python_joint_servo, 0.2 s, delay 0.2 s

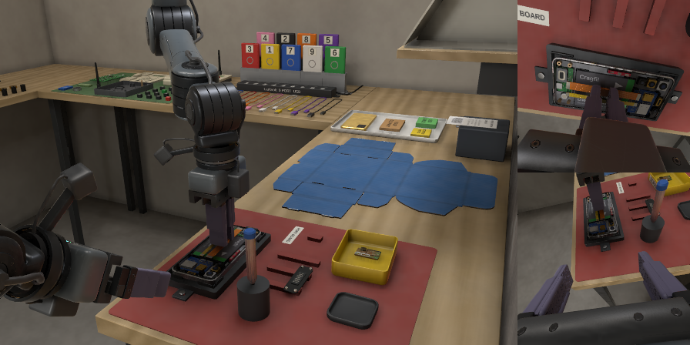R joints -11 40 -13 86 -72 7 168, 272 -216 103, 0 82 -57, 100 0 -1, 90. L joints -7 5 -47 91 10 -83 37, 271 6 42, 0 1 -100, 0 -100 -1, 11. Torso joints 707. Base. Camera 641 -583 426, -42 83 -37, 89 45 -2
right.servo_j([-0.186, 0.696, -0.220, 1.498, -1.256, 0.114, 2.933])
right.gripper.move(0.090)
left.servo_j([-0.115, 0.096, -0.818, 1.589, 0.170, -1.445, 0.653])
left.gripper.move(0.011)
torso.move(0.707)
base.move(0.000, 0.000, 0.000)

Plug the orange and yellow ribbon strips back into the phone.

left.servo_j([-0.114, 0.087, -0.816, 1.556, 0.168, -1.416, 0.652])
left.gripper.move(0.000)
